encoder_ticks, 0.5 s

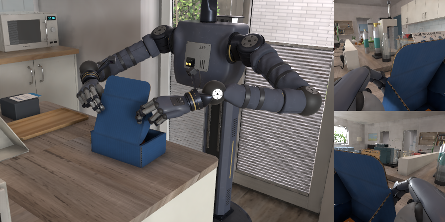R joints 55 37 -53 96 76 -36 25, 612 -24 1011, 5 70 -71, 86 34 39, 40, tips 15 19 124, 23 74 125, 7 74 125, -10 40 66, -22 39 60. L joints 48 58 -51 110 63 -28 46, 590 149 1011, 22 -67 -71, -91 11 -39, 40, tips 16 -19 124, 24 -75 126, 7 -74 126, -10 -40 66, -21 -39 60. Torso joints 677. Base. Camera 1328 833 1379, -73 -60 -32, -64 77 2
2668,2468,1447,3141,2908,1643,2334,40,15,19,124,23,74,125,7,74,125,-10,40,66,-22,39,60,2599,2710,1464,3298,2770,1729,2575,40,16,-19,124,24,-75,126,7,-74,126,-10,-40,66,-21,-39,60,677,0,0,2048

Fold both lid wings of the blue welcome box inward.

2612,2501,1452,3207,2856,1693,2352,39,16,20,124,24,73,126,7,73,125,-10,40,66,-21,39,60,2526,2728,1490,3352,2665,1764,2630,38,16,-20,124,24,-72,125,7,-73,126,-10,-40,66,-21,-39,60,677,0,0,2048
